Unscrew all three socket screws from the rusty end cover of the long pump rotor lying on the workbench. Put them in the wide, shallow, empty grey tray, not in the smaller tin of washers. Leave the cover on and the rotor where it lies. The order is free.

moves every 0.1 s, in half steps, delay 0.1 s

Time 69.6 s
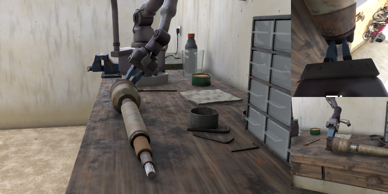C515 R483554502447585500417448483017e529460550

R500498498511506421500e382472489
R502500498505504443500e427494491
R502502500503502470500e465502493
hold
R500502500500500498500
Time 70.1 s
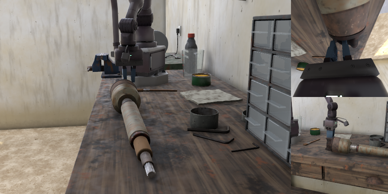C515 R483554501498600508401499485017e502452547

hold
R500500500500500500483
R500502500499498514500
R500502500497498534500
R498504502492496563500e605520510
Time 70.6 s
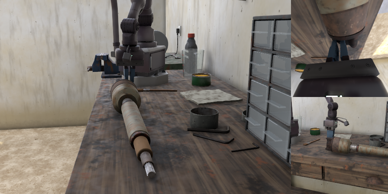C515 R483554501486599507402487484009e508452548

R496504502488494589500e640546515
R498506502487492602500e661588521
R498504502488492606500e661632529
R498502500490494583500e609620526
R498500500494496541500e541560510
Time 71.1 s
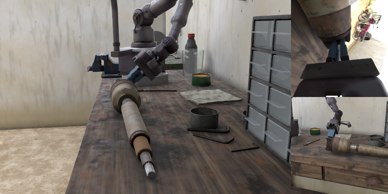C515 R483554501419558492444419484009e542470554

Re504512500
hold
hold
R500500500503502486510
R500502500507504465508
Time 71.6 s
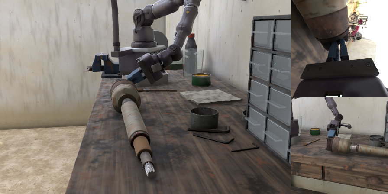C515 R483554501416553491448416485018e546475555

R500502502512508437500
R502500502514510414500e353386472
R502496500513508404500e342410481
R500498498511508407500e356448485
R500498496509506427500e394480488
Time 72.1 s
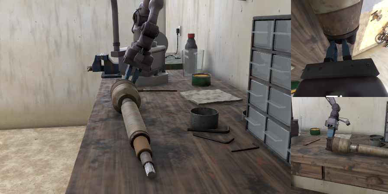C515 R483554502476597505404477484017e511452548

R502500498505502451500e439498492
R502502500502500476500
hold
hold
R498502502500500520484
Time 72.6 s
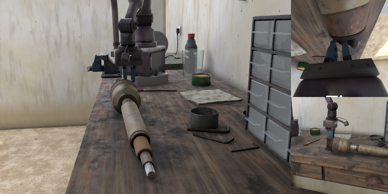C515 R483554501498600508401500484017e502452547

R498502502496498545500
R498502502491494573500e620526513
R498502502487492596500e644554519
R498504502486490604500e663600525
R498502500486490604500e654636532
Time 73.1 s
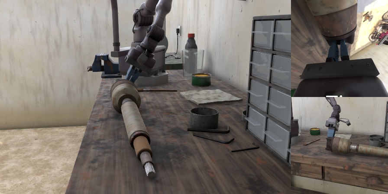C515 R483554501433574496427434483009e536464552

R500500500491494571500e591604524
R500500500496498526500
R498500498500500504500
hold
R500500500
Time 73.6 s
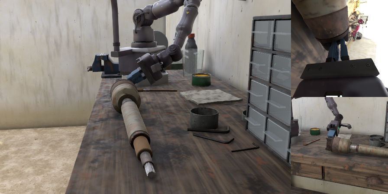C515 R483554501414550491452414485009e547478555

R500500500502500496510
R502500500504502482508
R502500500508504459500
R500502502511508429500
R500500502514510408500e345388474
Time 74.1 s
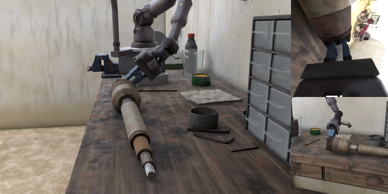C515 R483554502434575497427434483017e533463551

R500496500513508404500e342420483
R500498498512506413500e364458487
R502500498508506435500e409488488
R502500498504504459500e451500493
R502502500502500482500e480502496
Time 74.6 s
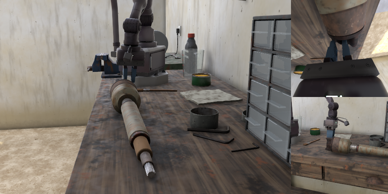C515 R483554501496600508401497485017e503452547

Re496502498
hold
R498500500500500500500
hold
hold
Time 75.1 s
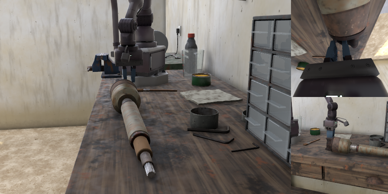C515 R483554501498600508401500485017e502452547

R500502502498498520483
R500502502494496543500
R500502502491494571500e618526513
R496502500489494595500e646556518
R498504502486492604500e665600525
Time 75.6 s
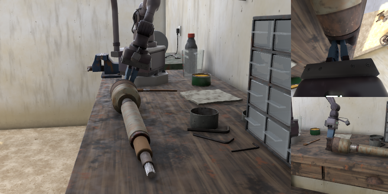C515 R483554501458591502410459483009e518454549

R498502500486490604500e645630531
R500500500491494571500e582598520
R500500498496498526500
R498500498500500504500
hold
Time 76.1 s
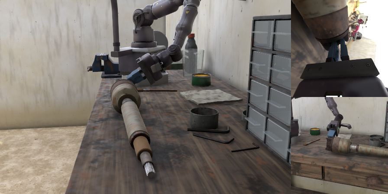C515 R483554501414549491452413485009e547477555

R502500500500500500510
R502500500503502488508
R502500500505504471500
R500502502509506445500
R500502502514508416500
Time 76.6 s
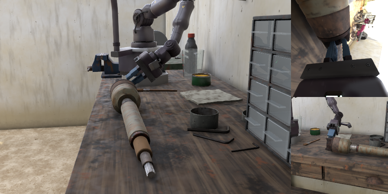C515 R483554502427568495433427484017e537466552

R500498500515508404500e335400477
R500496500513508404500e350440488
R502498498509506423500e389474490
R502500496505504445500e431496490
R500502500503502472500e467504493
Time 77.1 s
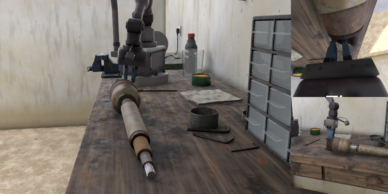C515 R483553501494600508401495485017e503452548

R500502500501500490500
hold
hold
R498502502498498520483
R498502502496496545500
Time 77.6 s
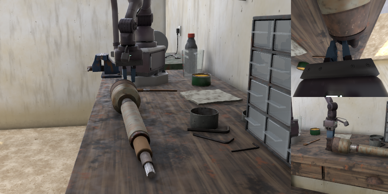C515 R483554501493599507401494484013e504452547

R500502502492494569500e616524511
R498502502488494591500e638550517
R498504502485492602500e659592523
R498502500486490604500e656632532
R498500500489494575500e597608523
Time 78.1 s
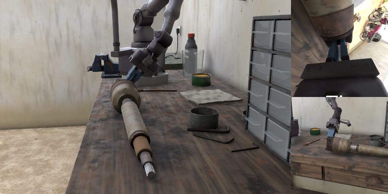C515 R483554501427569495433428483009e534463552

R500500500495498531500
hold
hold
R500500500503502486510
R500500500507504467508
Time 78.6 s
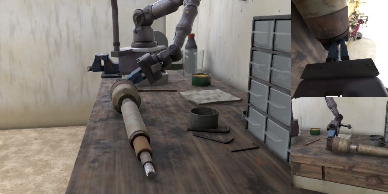C515 R483554501414551491451414485009e547477555

R504506502510506437500
R500500500512508413500e353386474
R500498498513508402500e337408479
R500498498513508406500e352448486
R502498498509506427500e395480490
